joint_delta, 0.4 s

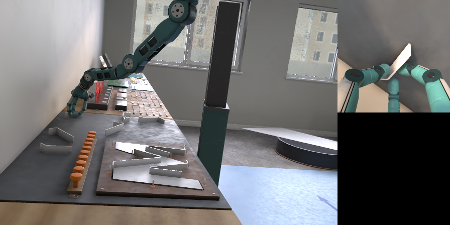R joints 19 36 42 -18 -38 -128, 628 -179 29, 24 17 -96, -57 82 0, 18, tips 0 -16 153, 15 8 153, -16 9 153. Torso joints 808. Base. Camera -44 1504 422, 9 -98 -19, -99 -11 11

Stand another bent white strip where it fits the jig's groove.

R499504488496508506482t500510500i492495500m507496500 B500500500
